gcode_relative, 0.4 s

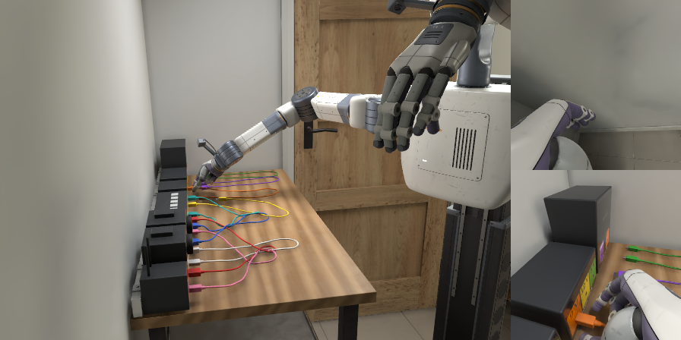R 326 -841 40, 51 -33 -80, -54 -84 1, 19, tips 15 23 124, 15 70 125, 7 45 64, -10 43 58, -21 40 52. L 602 170 432, 0 0 -100, -100 0 0, 96, tips 15 12 123, 21 -106 124, 4 -106 125, -13 -107 122, -28 -104 102. Base. Camera 1104 462 551, -61 -74 -29, -77 64 -2

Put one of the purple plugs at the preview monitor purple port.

T1 G91 G1 X-32.8 Y-0.4 Z31.3 A0.5 B0.2 C0.7 S26.4
T1 M100 (thumb) 0.0 1.7 0.1
T1 M100 (index) 0.3 -2.8 0.9
T1 M100 (middle) 0.0 -0.8 6.4
T1 M100 (ring) 0.0 -1.2 3.6
T1 M100 (little) -0.3 0.2 1.3
